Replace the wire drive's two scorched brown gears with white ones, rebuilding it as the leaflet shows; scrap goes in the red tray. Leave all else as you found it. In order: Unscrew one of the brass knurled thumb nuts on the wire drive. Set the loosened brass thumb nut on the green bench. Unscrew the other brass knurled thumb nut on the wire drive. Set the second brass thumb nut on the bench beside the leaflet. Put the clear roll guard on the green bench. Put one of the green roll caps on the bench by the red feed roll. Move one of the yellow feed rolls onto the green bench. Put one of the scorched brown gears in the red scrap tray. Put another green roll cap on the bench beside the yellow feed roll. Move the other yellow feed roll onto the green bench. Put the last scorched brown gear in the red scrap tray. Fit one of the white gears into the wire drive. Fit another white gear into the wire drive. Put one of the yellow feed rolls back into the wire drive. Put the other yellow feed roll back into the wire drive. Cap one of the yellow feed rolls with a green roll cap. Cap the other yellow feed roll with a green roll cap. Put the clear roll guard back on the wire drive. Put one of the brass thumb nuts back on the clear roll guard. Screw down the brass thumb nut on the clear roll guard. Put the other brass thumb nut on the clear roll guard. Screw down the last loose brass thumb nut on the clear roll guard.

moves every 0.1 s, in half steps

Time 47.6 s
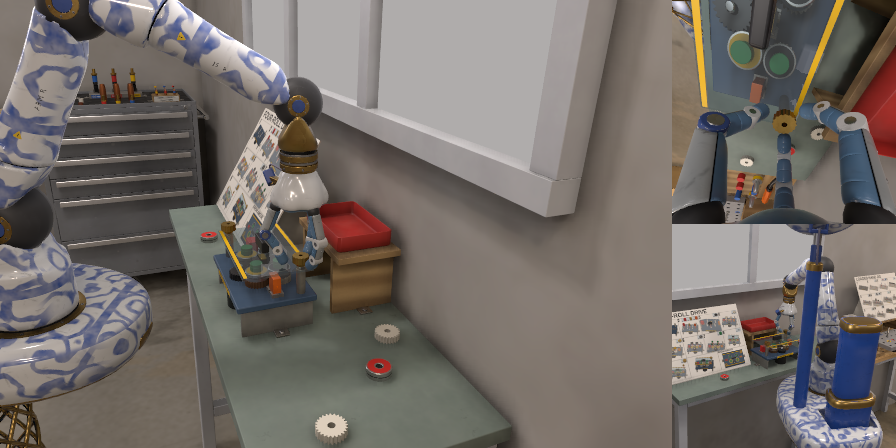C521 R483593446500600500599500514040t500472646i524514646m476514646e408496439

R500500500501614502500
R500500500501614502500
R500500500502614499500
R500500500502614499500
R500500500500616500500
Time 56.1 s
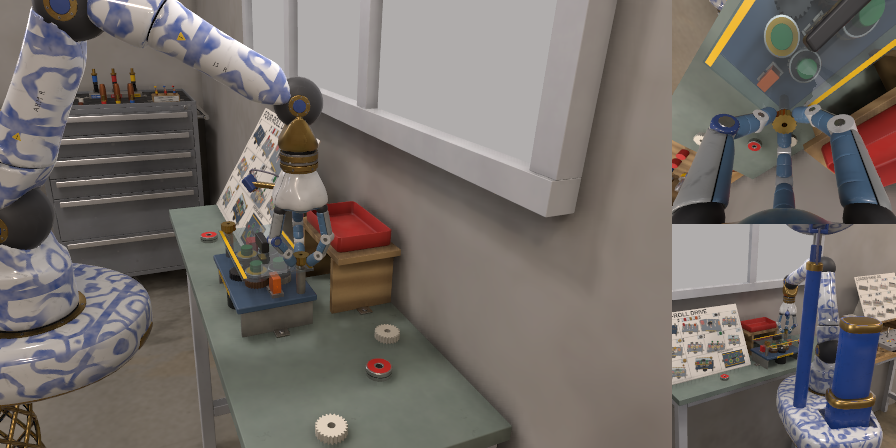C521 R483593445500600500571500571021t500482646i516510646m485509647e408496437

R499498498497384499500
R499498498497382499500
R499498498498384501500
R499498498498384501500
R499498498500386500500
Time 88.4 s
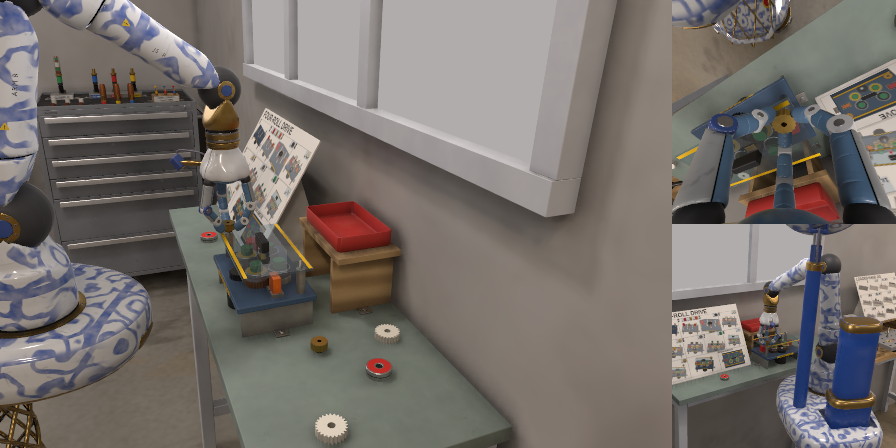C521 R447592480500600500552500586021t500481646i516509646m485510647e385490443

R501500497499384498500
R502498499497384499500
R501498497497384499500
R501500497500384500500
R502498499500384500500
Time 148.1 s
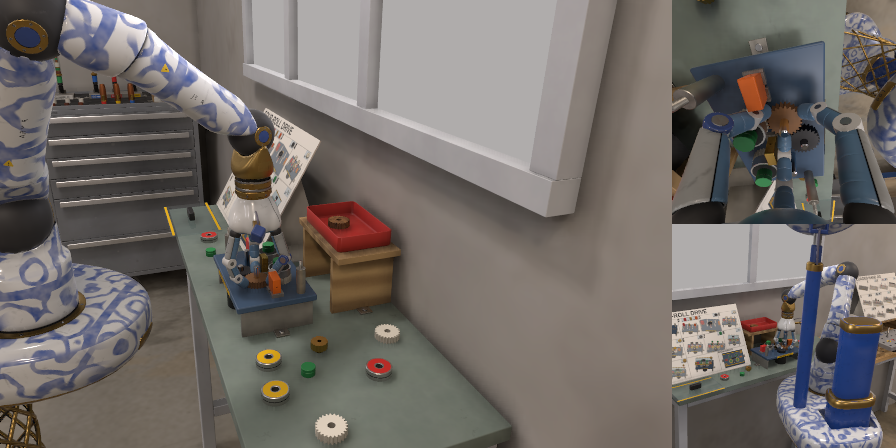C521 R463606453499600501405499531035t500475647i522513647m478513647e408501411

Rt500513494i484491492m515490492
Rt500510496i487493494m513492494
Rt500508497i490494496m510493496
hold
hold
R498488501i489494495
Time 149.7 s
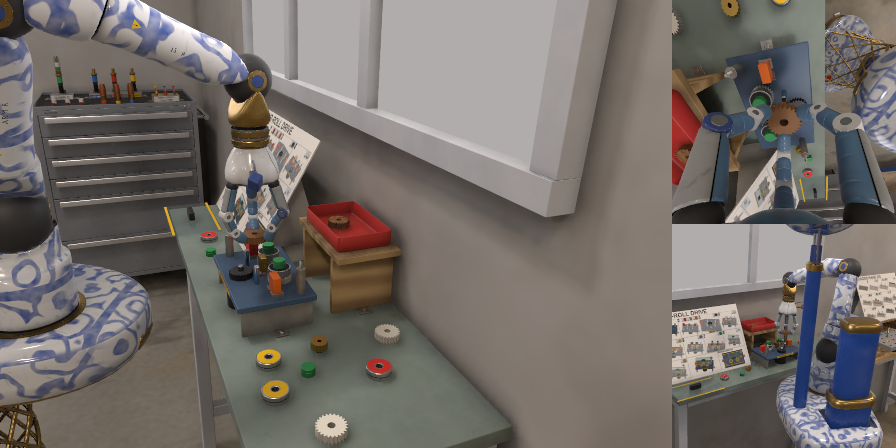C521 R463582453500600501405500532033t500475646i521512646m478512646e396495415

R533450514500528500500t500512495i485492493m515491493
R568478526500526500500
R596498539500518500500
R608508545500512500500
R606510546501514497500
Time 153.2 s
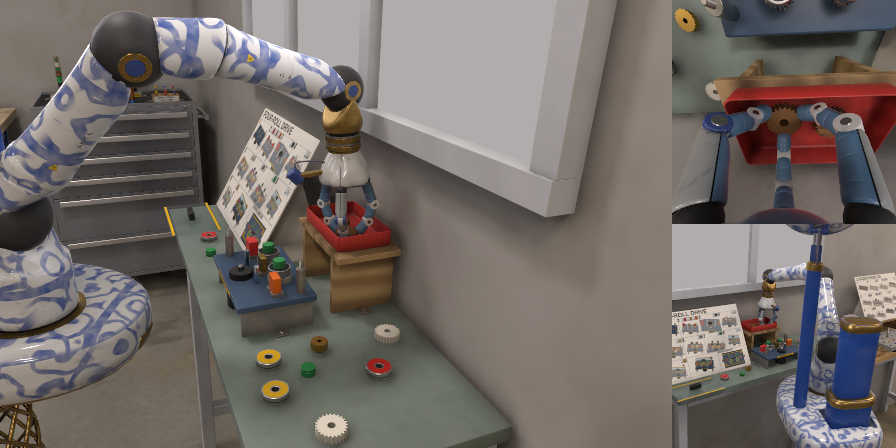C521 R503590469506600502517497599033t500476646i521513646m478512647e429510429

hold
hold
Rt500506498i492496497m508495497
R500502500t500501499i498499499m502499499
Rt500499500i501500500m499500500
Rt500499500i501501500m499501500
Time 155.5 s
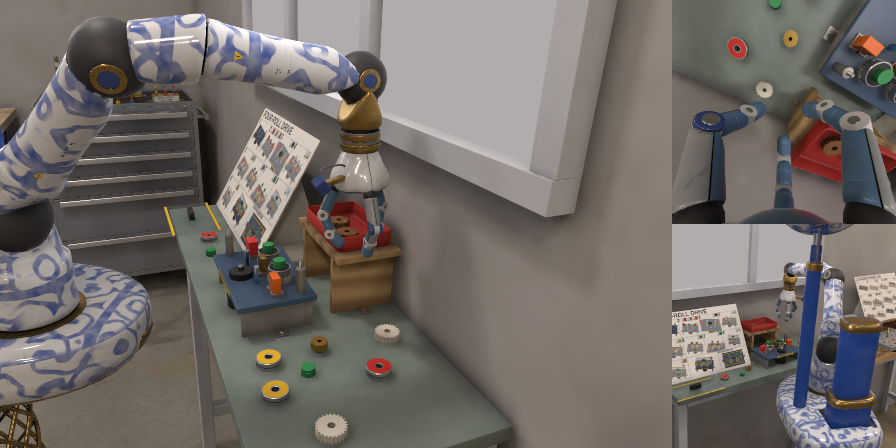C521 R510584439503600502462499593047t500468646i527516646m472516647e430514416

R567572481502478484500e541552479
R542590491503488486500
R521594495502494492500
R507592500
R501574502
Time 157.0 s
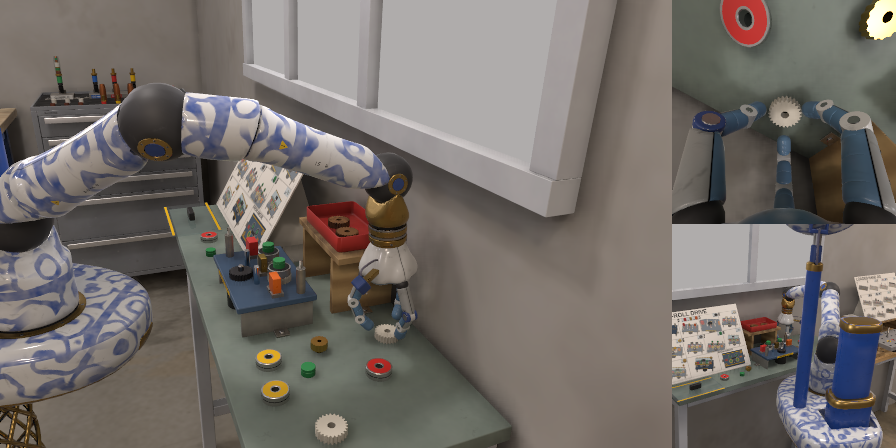C521 R520619436505600502451501587047t500468646i527516646m472516647e442531412

R501520502496500508500t500502500i498499500m503499500
R501514502497500507500t500504500i496498500m505498500
R499506498t500504500m505497500
R500500500t500504500i497498500m504497500
Rt500504500i497498500m504497500
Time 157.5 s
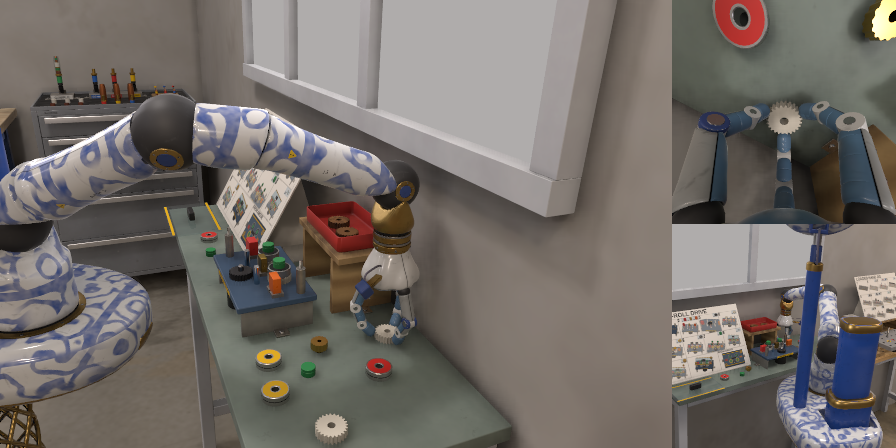C521 R520621436501600500451500587037t500473646i524514646m477513647e444534414

Rt500504500i497498500m505497500
Rt500501500i499499500m502499499
Rt500504499i494496498m507496497
Rt500508496i489494495m512493494
R500498500t500511495i486492493m514492493
R500484500503500493500t500510496i487493494
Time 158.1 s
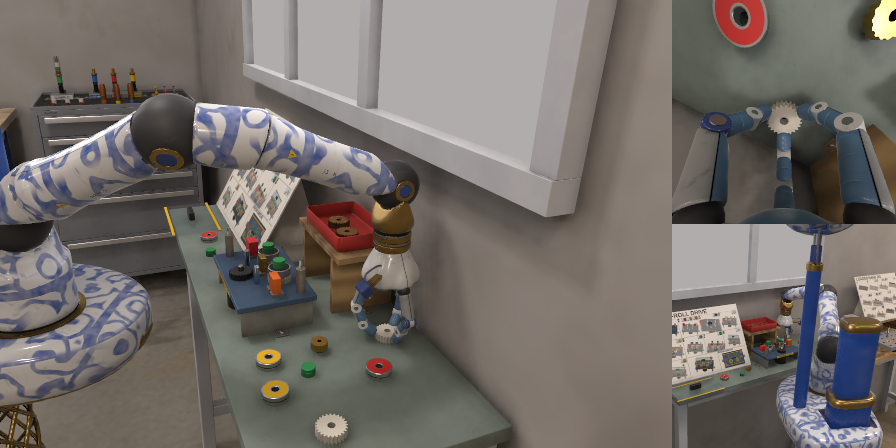C521 R520621436501600500451500587033t500475646i522513646m479512646e444534414

R497464499505500487500
R496436498505500487500m513493494
R497414499504498492500
R492398503502496499500
R483390504498494504500
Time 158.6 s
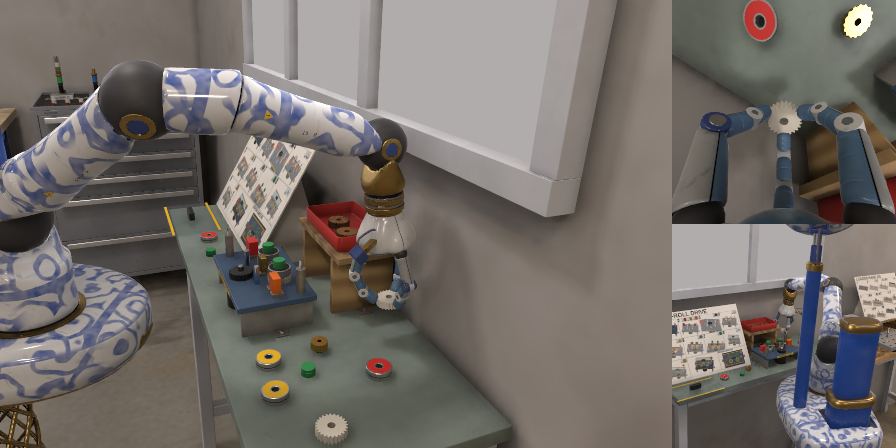C521 R519602436510599504450502587033t500475646i522513646m479511646e436523412

R460396512493486512500e478468515
R435410522492476517500e473466511
R413442528493468512500
R395474530497460507500
R386498531498456504500
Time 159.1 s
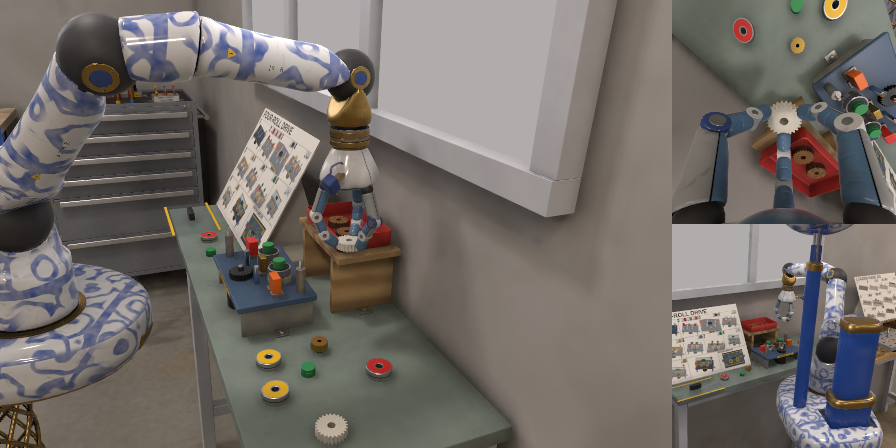C521 R500582442502600500430501572033t500475646i522513646m479511646e423509414

R384512532498456504500
R384518532499458506500
R388524530501458504500e427462503
R400536527501462504500e442472503
R419546523499470503500e463484506
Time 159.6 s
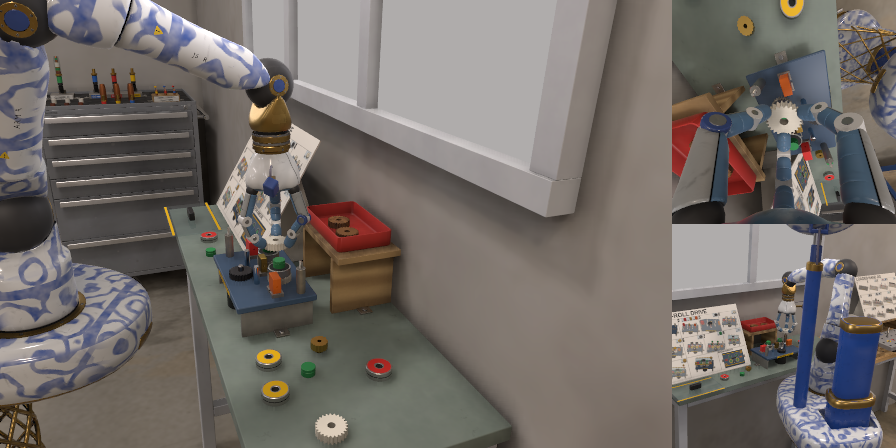C521 R470588451501600499408501539033t500475646i522513646m479511646e402497415

R451546514499480503500e488496501
R482538505
R497522499
hold
R498500501
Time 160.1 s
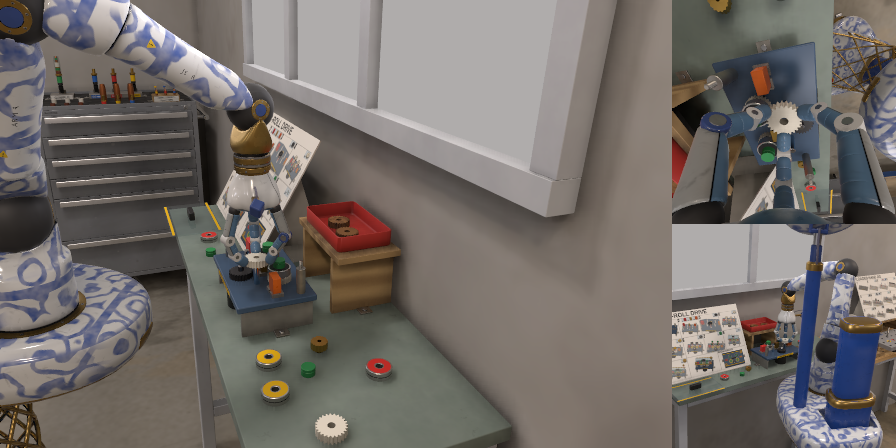C521 R464596453500600499405500531033t500475646i522513646m479511646e402497415

hold
hold
R500502500
R500504500i489492495
R499506498
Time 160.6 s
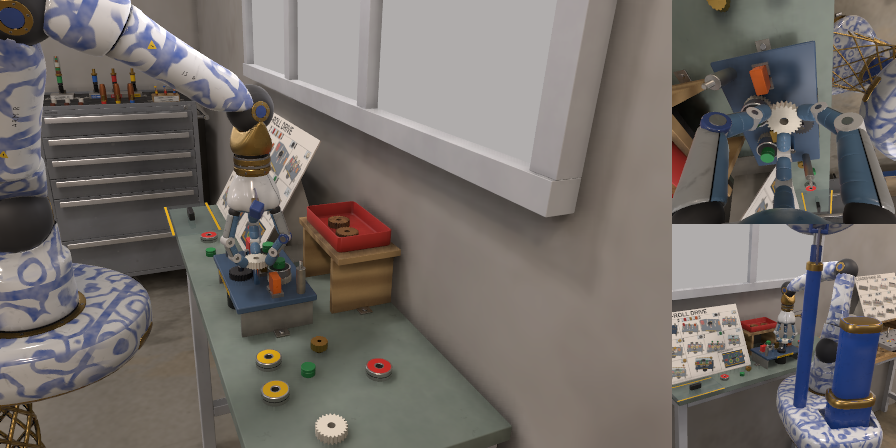C521 R463597453500600499405500531033t500475646i522513646m479511646e402497415

R499506498
R500506500
R500506500
R500506500
R500506500
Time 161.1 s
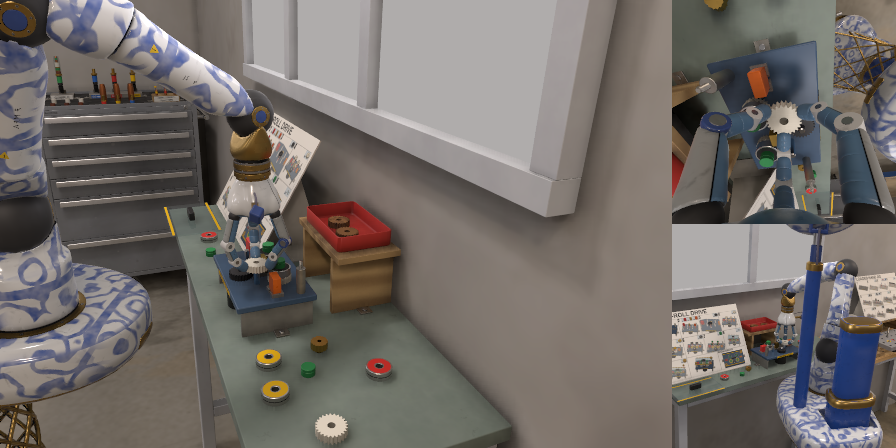C521 R463598453500600499405500531033t500475646i522512646m479511646e403497415

hold
hold
hold
R500508500
R500516500
R500518500
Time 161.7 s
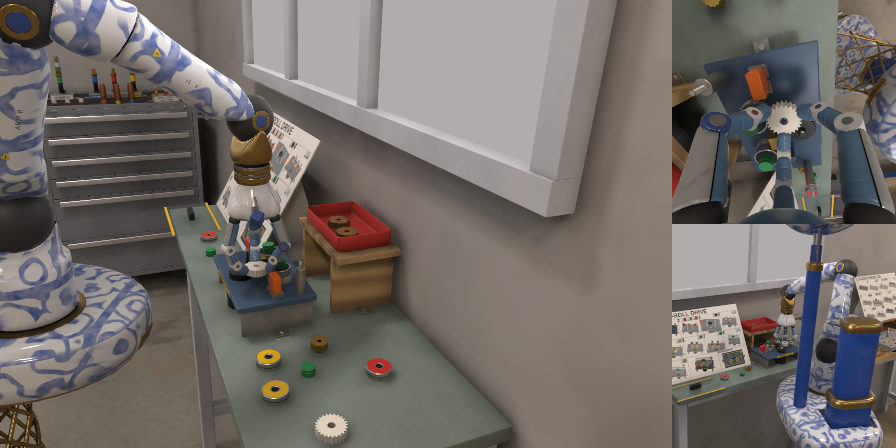C521 R463601453500600499405500531033t500475646i522512646m480511646e404498414

R500518500
R500516500
R501516502t500507497i491495496m510495496
R501512502t500503499i497498499m503498499
R500506500t500499500i501500500m499500500
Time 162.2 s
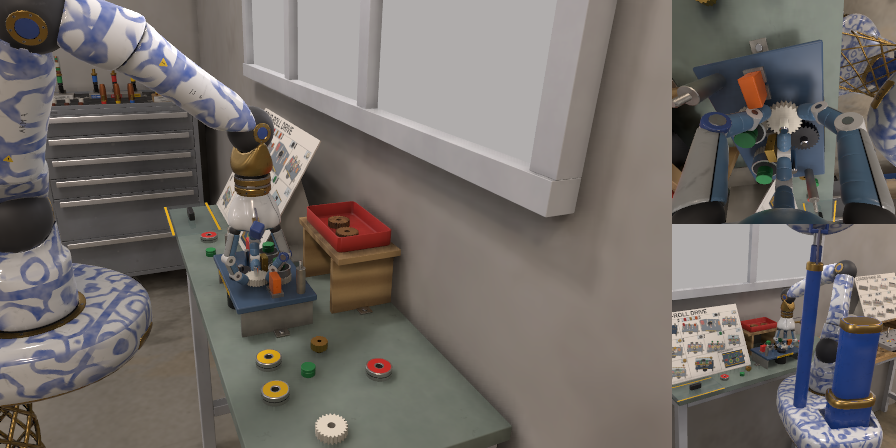C521 R463605453500600499405500531034t500475646i523513646m479512646e407499414

Ri501500500m499500500
Rt500498500i501501500m499501500
Rt500498500i501501500m498501500
Rt500498500
Rt500498500
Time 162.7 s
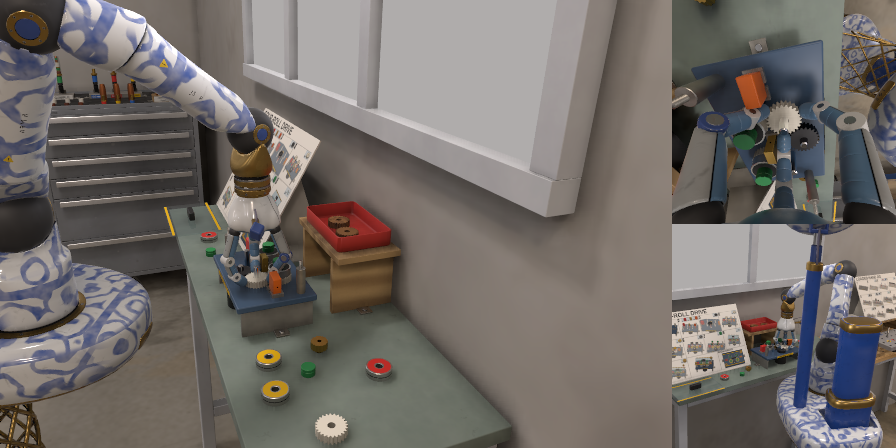C521 R463605453500600499405500531039t500473646i525514646m477513646e407499414

Rt500498500
R501496502m499500499
R501484502
R500468500
R500456500t500499500
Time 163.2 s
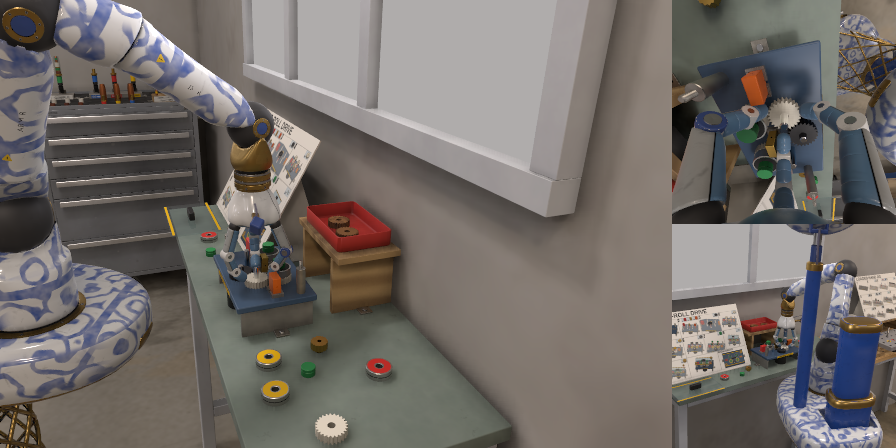C521 R463602453500600499405500531041t500471646i525514646m476513646e405498414

R504454492500506500500t500497501i501500500m499501501
R517462464500532500500t500498501i502501500m497502501
R531474435500558500500m497502501
R542494416503574501500i502501500
R545512406502584499500i501501500
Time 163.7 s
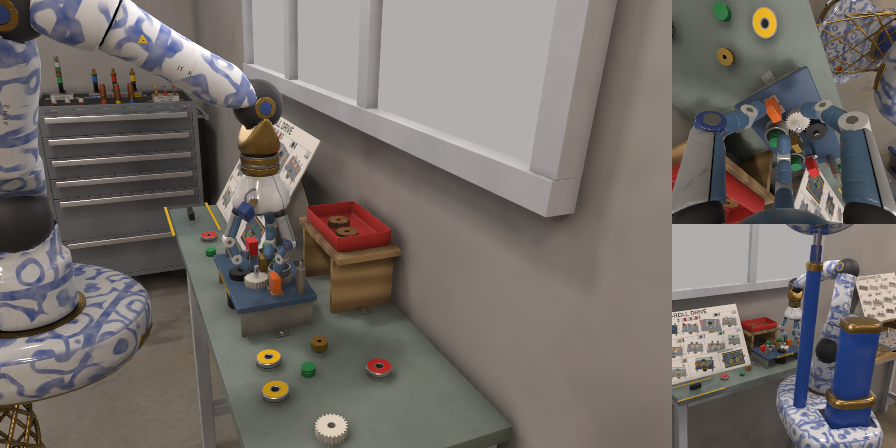C521 R470593441500600500424500565046t500469647i527515646m473515647e400496414

R546520404500586500500m499501500
R546520404500586500500
R548522403499586498500
R546522404499586498500
R547522405499586498500
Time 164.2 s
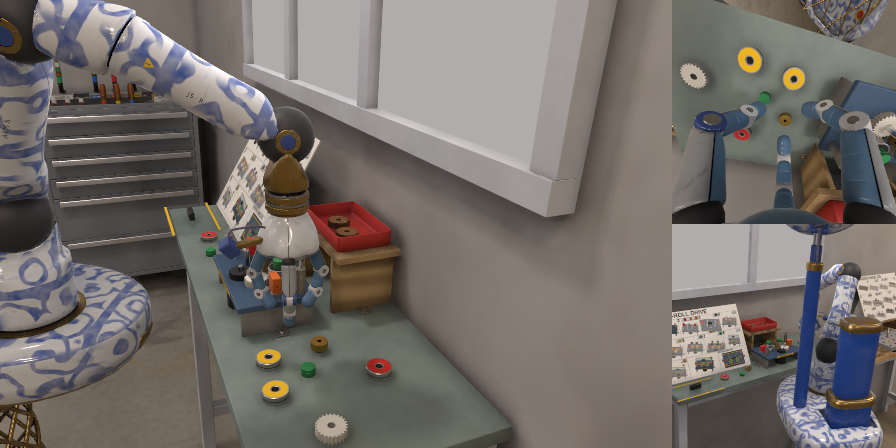C521 R481599416499600501489499599047t500469647i527516646m472516647e408502407

R549522404499588498500
R549522404499588498500
R545524406499584498500
R543536410499580498500e542548469
R538546424499568498500
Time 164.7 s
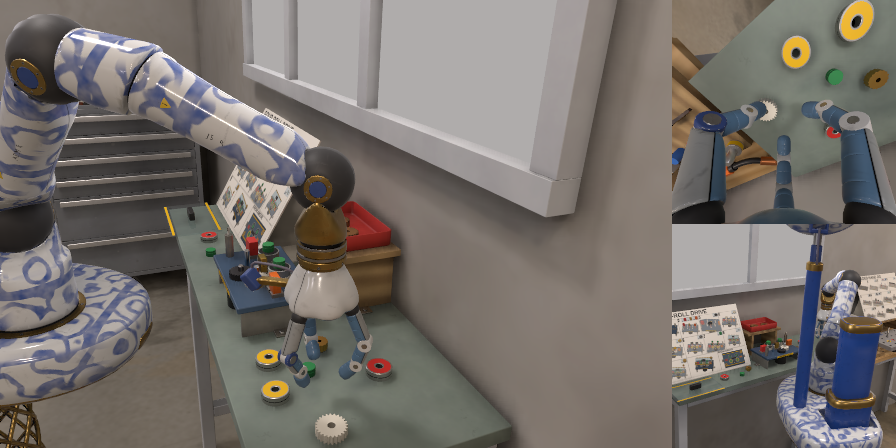C521 R494607387500600501571500570047t500469647i527516646m472516647e420513400

R524546453499542498500
R511538481499518498500
R504522495499506498500
hold
hold
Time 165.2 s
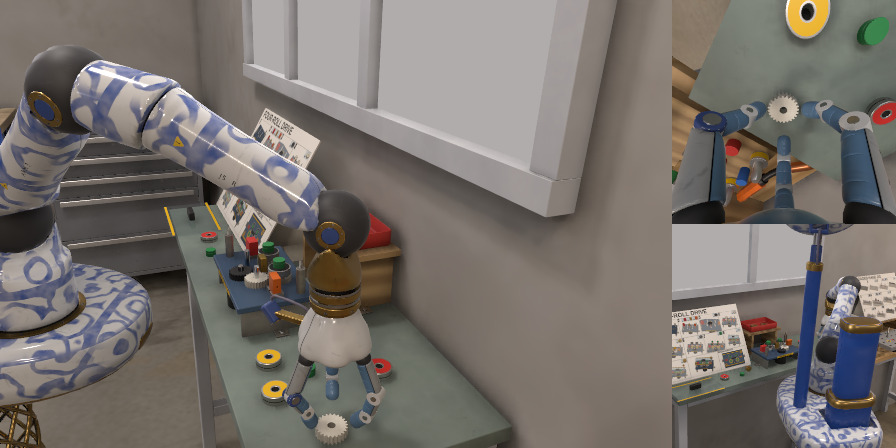C521 R497615381500600501584500554047t500469647i527516646m472516647e424519397

hold
R498512501498500501500
R497524502
R498526501
R499522498t500503500i498499500m502499500
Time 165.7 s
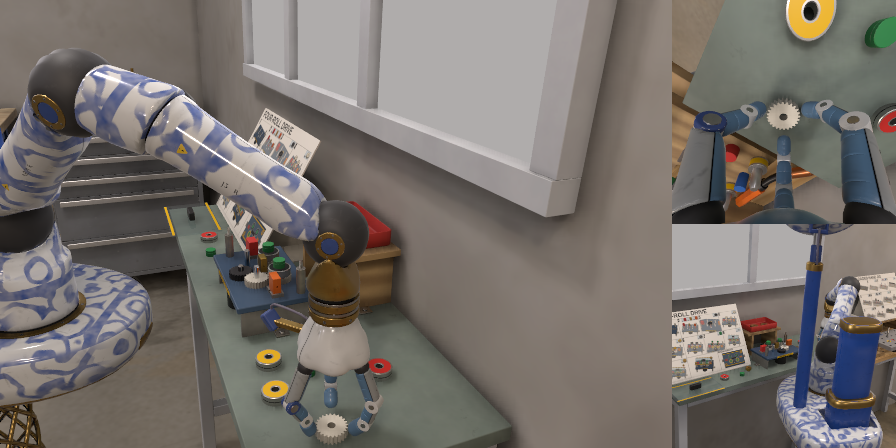C521 R497619381499600500584500554047t500469647i527516646m472516647e425520397

R500514500t500505500i496498500m504498500
R500506500t500505500
Rt500505500i496498500m504498500
Rt500505500i496498500m504497500
Rt500505500i496498500m504497500
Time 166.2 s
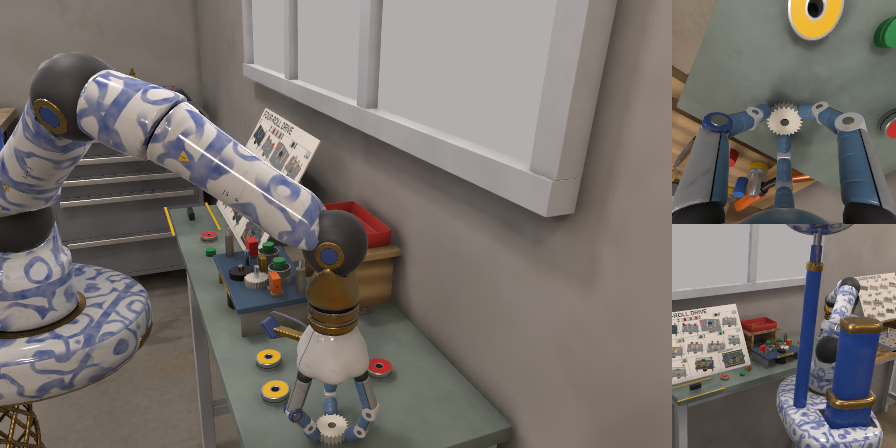C521 R497621381500600500584500554037t500475647i523514646m477514647e426521396

Rt500502499i498499499m502499499
Rt500506497i493496497m507496497
Rt500510495i488492494m513493494
R498498501t500511495i487492494m514492493
R498484501i487492494
R498466504499502498500t500510496m513492494
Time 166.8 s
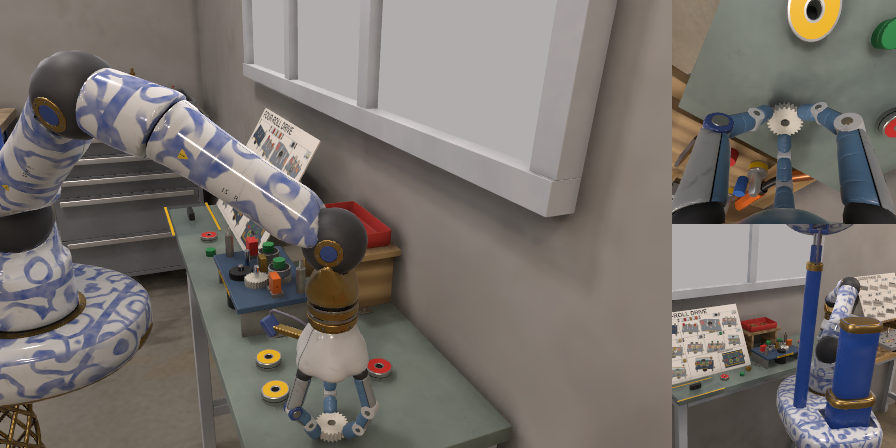C521 R497620381500600500584500554033t500477646i522513646m479513646e425520397

R492450517499514498500
R484438537500532500500
R470438563501554502500
R461448585501570502500
R456460595502578499500
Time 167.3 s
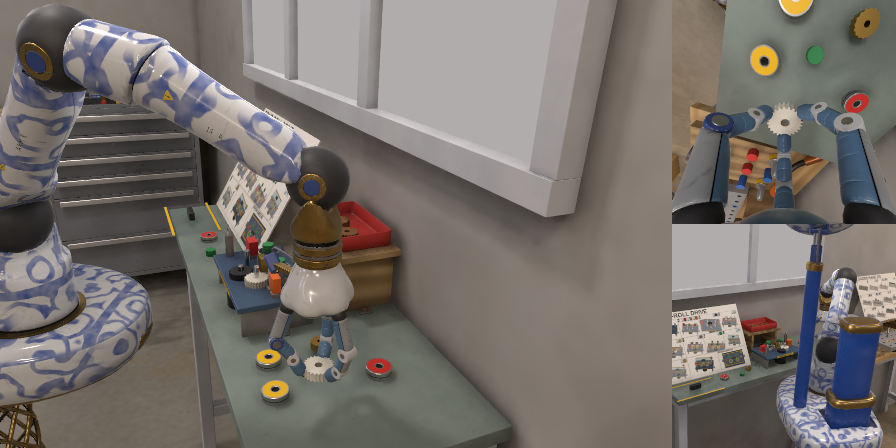C521 R491605394500600499598500518033t500477646i522513646m479513646e418507408

R454470596502582499500
R454476596503584501500
R454478599504584502500
R454480599503582501500
R454480596503582501500
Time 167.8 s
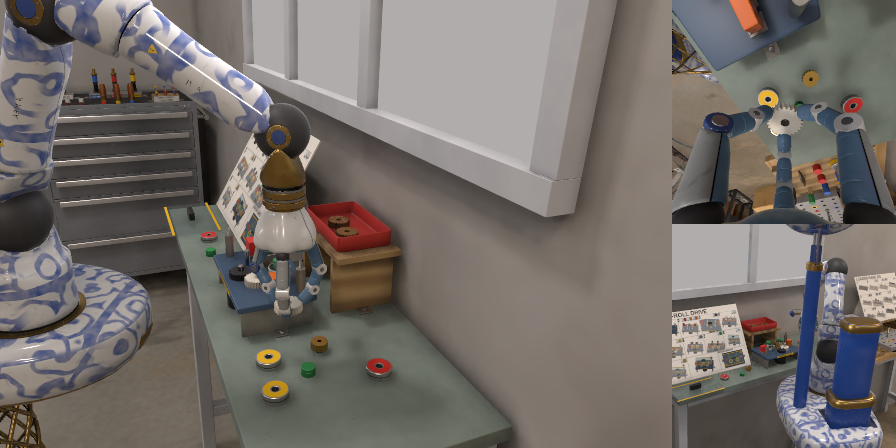C521 R479598421501600499582499442033t500477646i522513646m479513646e406496426

R454478596503582501500
R456478595501582502500
R455478598503582501500
R454478596503582501500
R453478595503582501500
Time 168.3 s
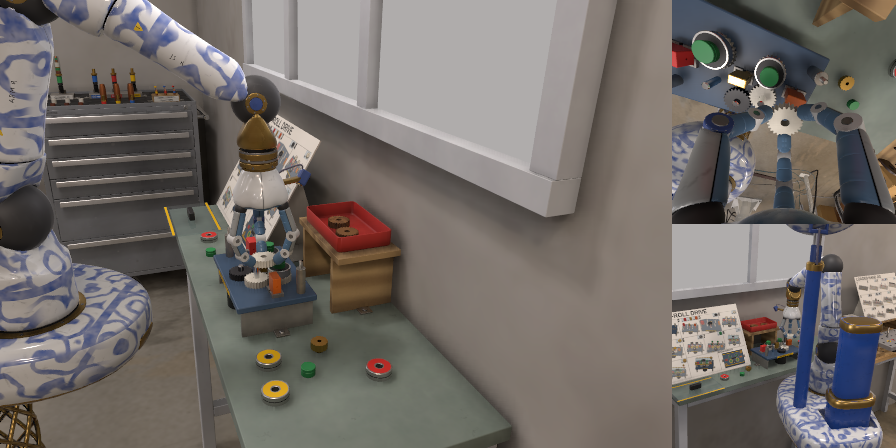C521 R466592448501600499516499401033t500477646i522513646m479513646e394491437

R456484595503582501500
R458500588503576501500
R466516574501564502500
R480528545501540502500
R492532517503516501500
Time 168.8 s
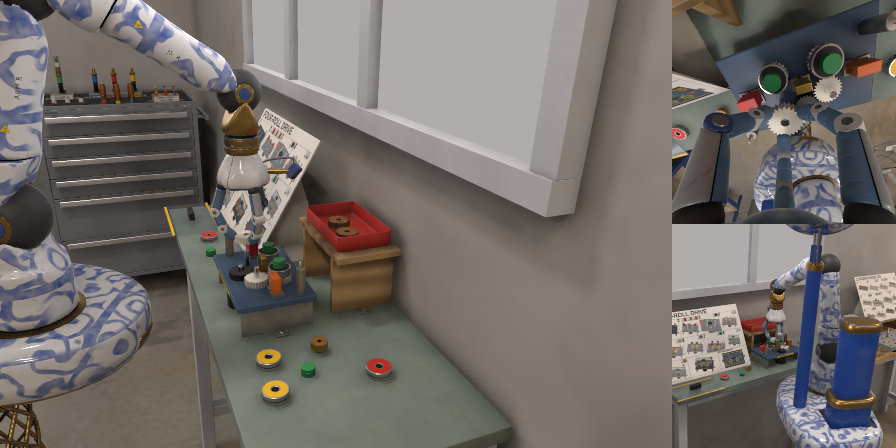C521 R457593470500600499455499411033t500477646i522513646m479513646e391491441

R499520503
hold
hold
hold
R499500498
R501504497
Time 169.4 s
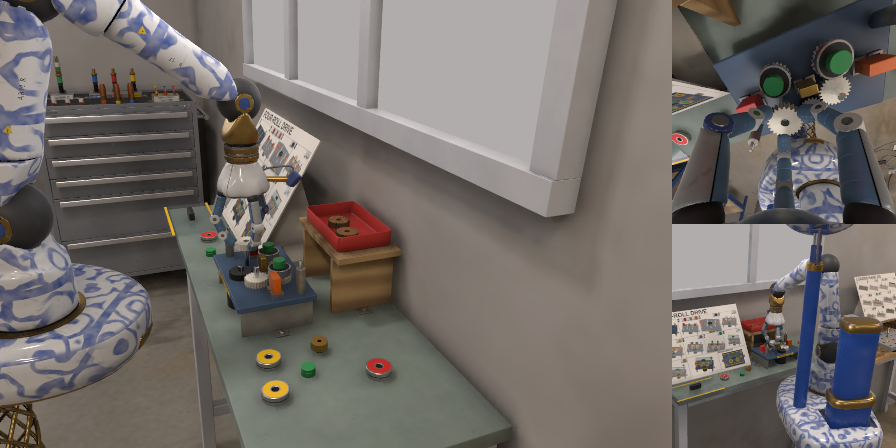C521 R457596470500600500454500411033t500477646i522513646m479513646e392491441

R502506499
R502506499
R500506500
R500508500
R500508500
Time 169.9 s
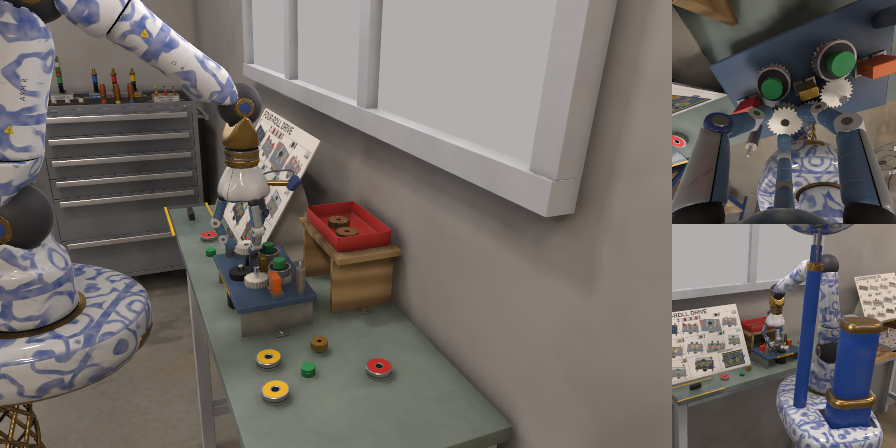C521 R457598470500600500454500411033t500477646i522513646m479513646e394491441

R500506500
R500504500
hold
hold
hold
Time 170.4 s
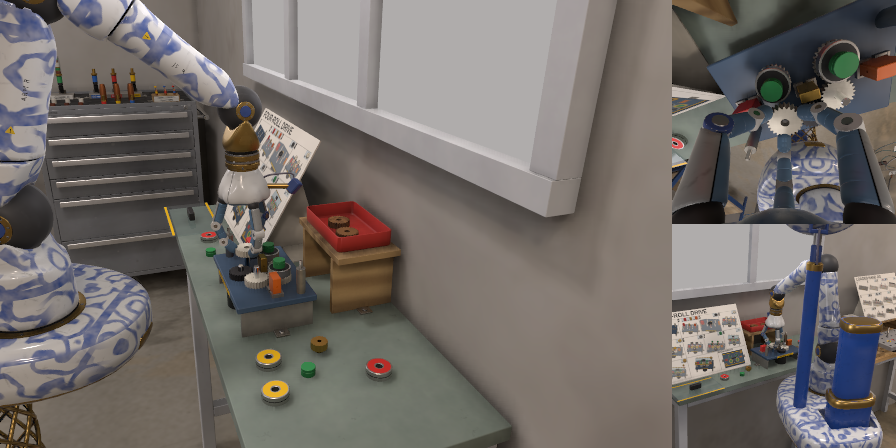C521 R457599470500600500454500411033t500477646i522513646m479513646e394492441

R499506498
R500514500
R500518500
R500520500
R500518500
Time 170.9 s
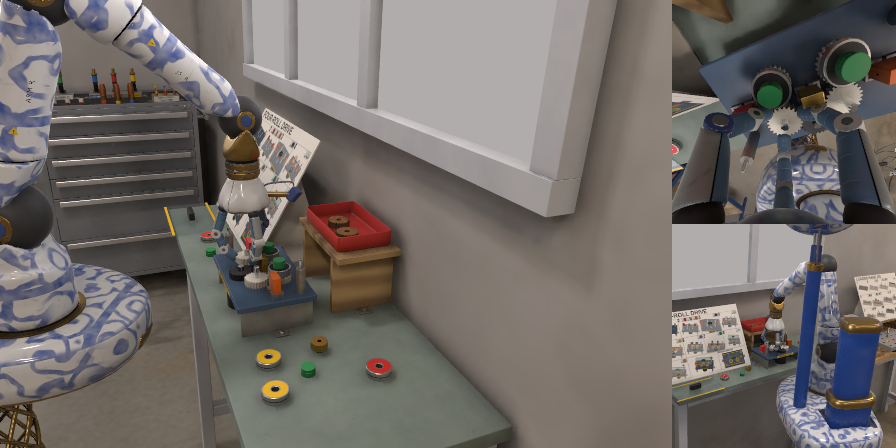C521 R457604470500600500454500411033t500477646i522513646m479513646e396492442

R500516500t500507497i489494495m509494496
R500510500t500502499i496498499m503498499
R500506500t500499500i501500500m499500500
Rt500499500m499501500
Rt500498500i502501500m499501500
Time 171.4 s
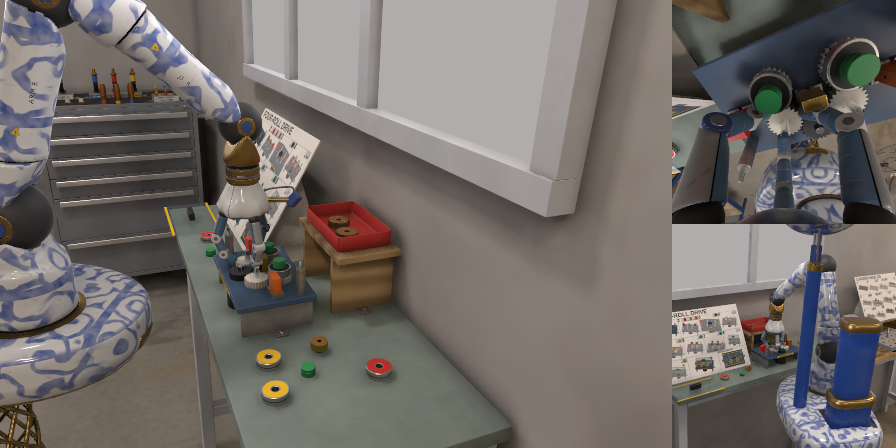C521 R457605470500600500454500411037t500475646i523514646m476514646e398493442

Rt500498500i502501500m499501500
Rt500497500i502501500m498501500
Ri502501500m499501500
Rt500498500i502501500
R500496500
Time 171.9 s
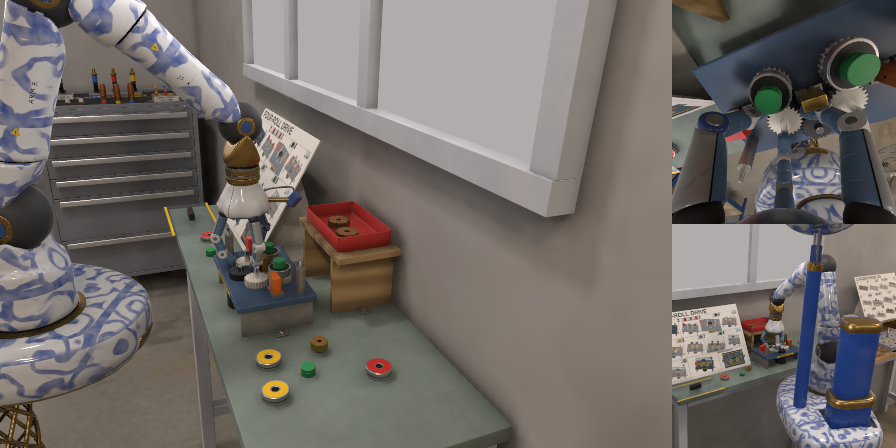C521 R457605470500600500454500411041t500472646i525515646m475515646e398493442

R500484500i502500500
R500472500i501500500
R500462500i500499500
R501458494t500497500i501501500m498501500
R509462470
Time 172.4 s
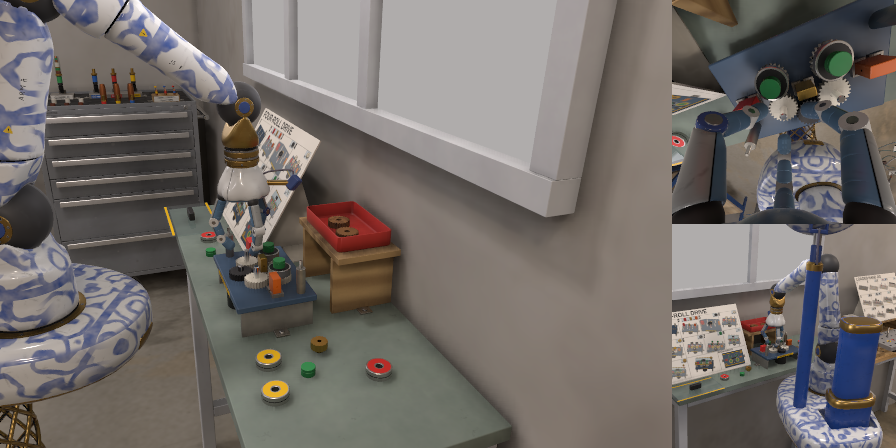C521 R457596468500600500454500411044t500470646i527515646m474515646e393491441

R518470442i501501500m498501500
R528480416
R533490398t500499500m499500500
R534496393
R535498394
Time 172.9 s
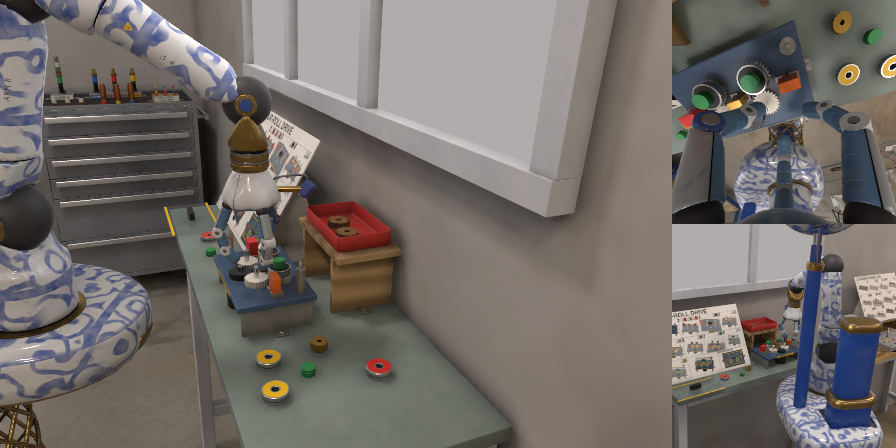C521 R465593443500600501454501411047t500468646i527516646m473516646e392491437

R533504395
R531516399e533510470
R528536413e541514468
R524556428
R518570452
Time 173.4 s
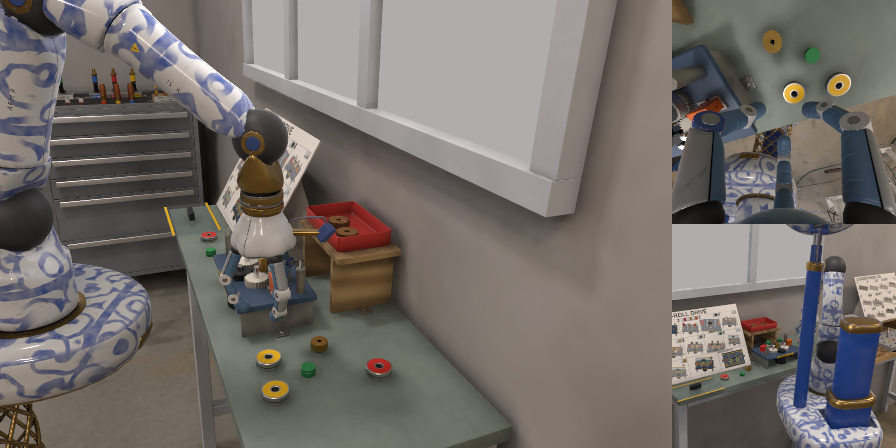C521 R472602419499600501454501411047t500468646i527516646m473516646e403494429

R511576471
R505562487
R501542497
R498522501
hold
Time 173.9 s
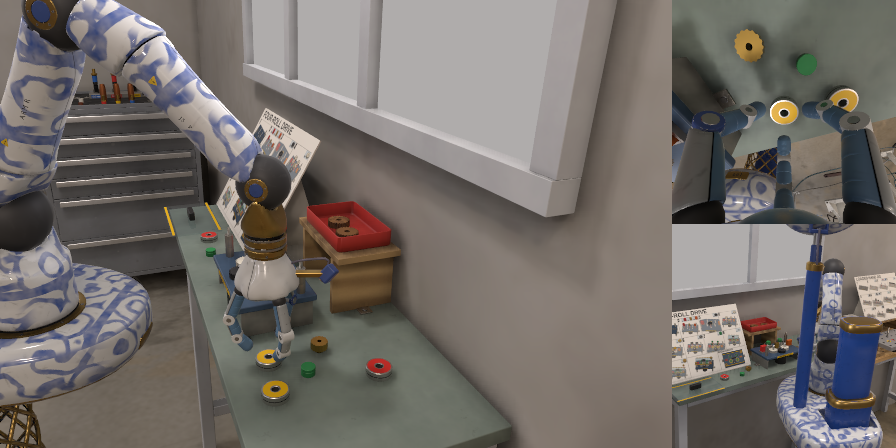C521 R473615416500600500454500411047t500468646i527516646m473516646e411499426

hold
hold
R498512501
R497524499
R497526499
R498522501499502498500t500502500i498499500m502499500
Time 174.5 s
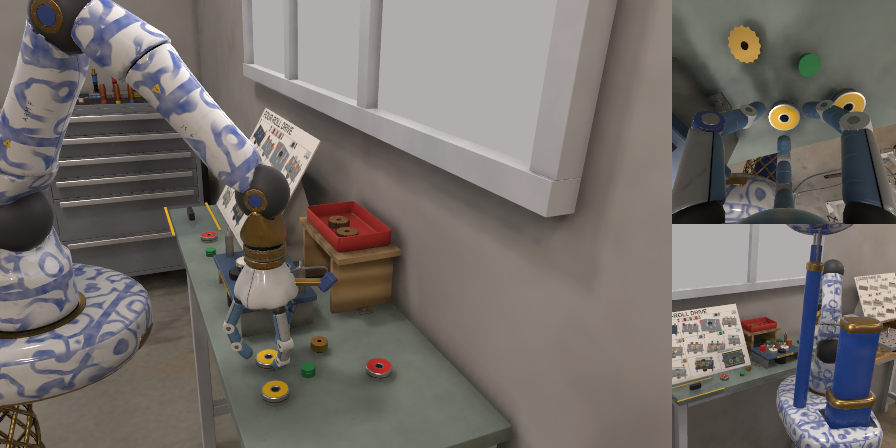C521 R472619416500600500454500411047t500468646i527516646m473516646e413500425

R500514500t500504500i497498500m504498500
R500506500i497498500
Rt500504500i497498500m504498500
R500500500t500504500i497498500m504497500
Rt500504500i497498500m504497500
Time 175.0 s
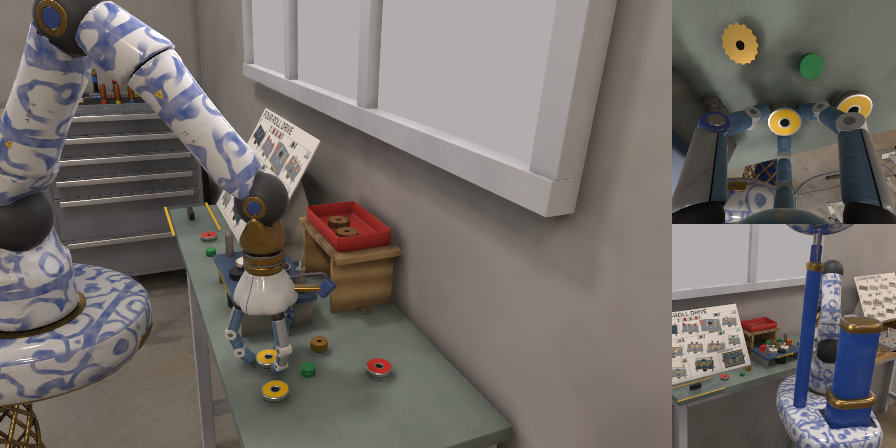C521 R472621416500600500453500412038t500473646i524514646m477514646e414500425

Rt500504500i496498500m504497500
Rt500502499i497498499m504498498
Rt500507497i491495496m510494495
R500498500t500511495i485491493m516491492
R500484500t500512495i484491492m516491492
R500468500i485492493
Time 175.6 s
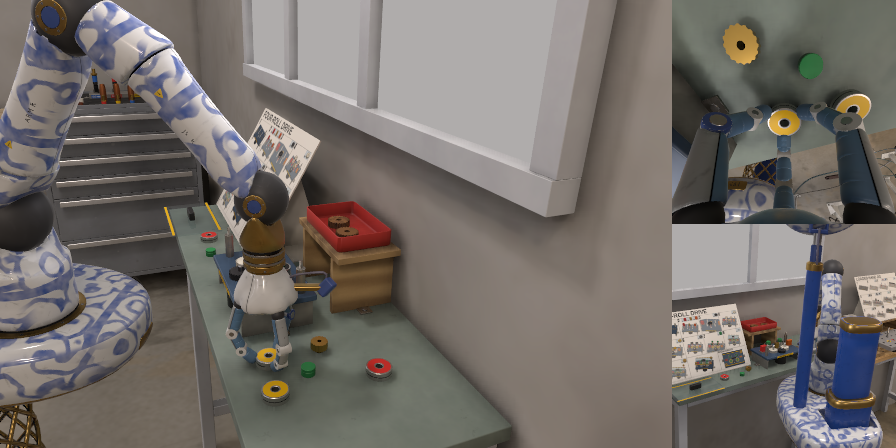C521 R472620416501600500453500412033t500476646i522512646m479512646e414500426

R496446505
R495428513
R489418534
R482418556
R476434579
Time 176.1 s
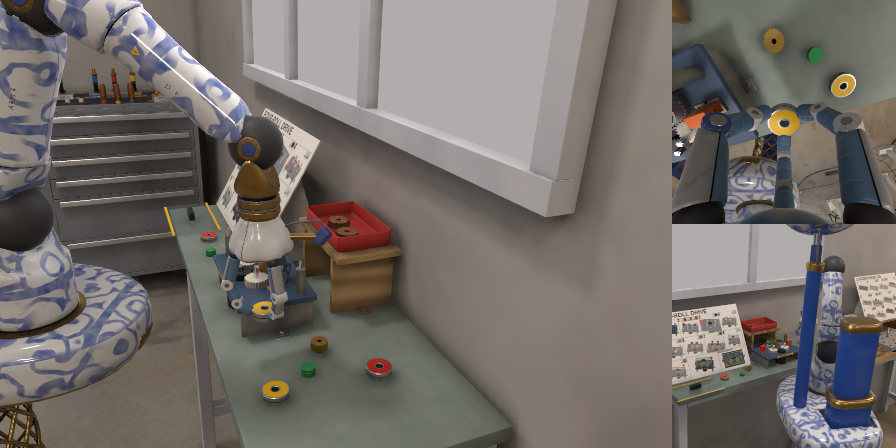C521 R471603421501600500453500412032t500476646i522512646m479512646e401494431

R470454595
R469474601
R469488603
R468494606
R467494605
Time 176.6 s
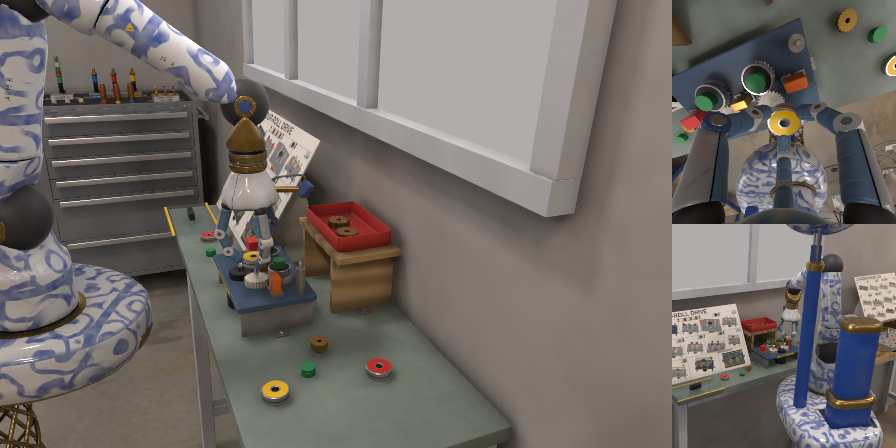C521 R462594451501600499453500412032t500476646i522512646m479512646e391491438

R470494598
R474498583
R484510554503502501500
R492520524
R499516506
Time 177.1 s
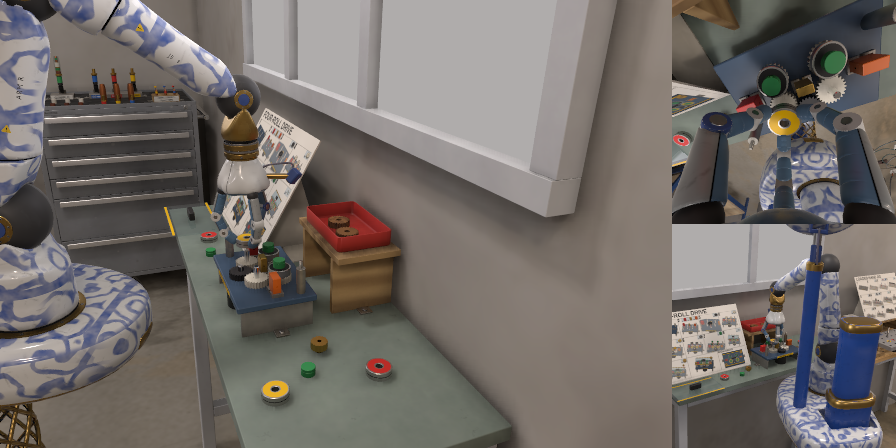C521 R457595469501600499452500412032t500476646i522512646m479512646e392491441

hold
hold
hold
R499500498
R496504498i485494494m515490493
R497506499
